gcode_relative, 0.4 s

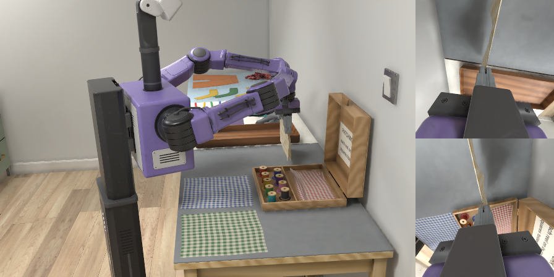R 581 40 158, 4 -2 -100, 94 -35 5, 2. L 647 219 157, 4 -2 -100, -94 35 -4, 2. Base. Camera -271 -1486 762, 30 89 -34, 94 -34 -5

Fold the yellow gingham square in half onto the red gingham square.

T1 G91 G1 X-0.1 Y-0.2 Z0.7 A0.0 B0.0 C0.0 S2.9
T2 G91 G1 X0.0 Y0.0 Z0.0 A0.0 B0.0 C0.0 S3.0
